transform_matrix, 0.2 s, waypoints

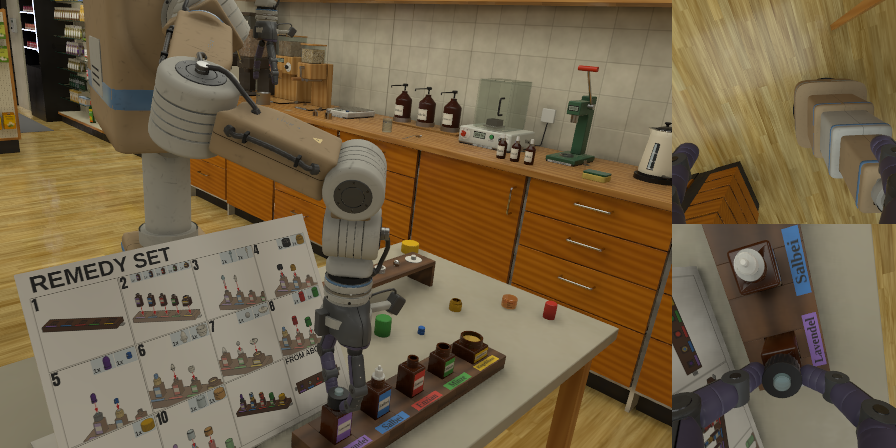R 90 -640 90, 0 0 -100, -3 -100 0, 23, tips 0 -21 145, 0 18 145. L 344 323 418, 0 0 -100, 0 -100 0, 126, tips 0 75 146, 0 -74 147. Base. Camera -230 -1170 547, 46 82 -33, 88 -47 6
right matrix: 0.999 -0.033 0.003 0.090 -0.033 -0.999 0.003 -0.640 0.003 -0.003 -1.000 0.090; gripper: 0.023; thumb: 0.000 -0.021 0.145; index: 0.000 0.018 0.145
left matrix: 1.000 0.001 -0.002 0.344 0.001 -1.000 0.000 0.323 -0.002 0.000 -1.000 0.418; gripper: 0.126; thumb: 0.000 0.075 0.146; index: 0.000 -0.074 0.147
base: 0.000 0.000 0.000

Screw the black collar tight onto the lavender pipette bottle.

right matrix: 1.000 -0.002 0.003 0.090 -0.002 -1.000 0.003 -0.640 0.003 -0.003 -1.000 0.088; gripper: 0.025; thumb: 0.000 -0.023 0.145; index: 0.000 0.020 0.145
left matrix: 1.000 0.001 -0.001 0.344 0.001 -1.000 -0.001 0.323 -0.001 0.001 -1.000 0.418
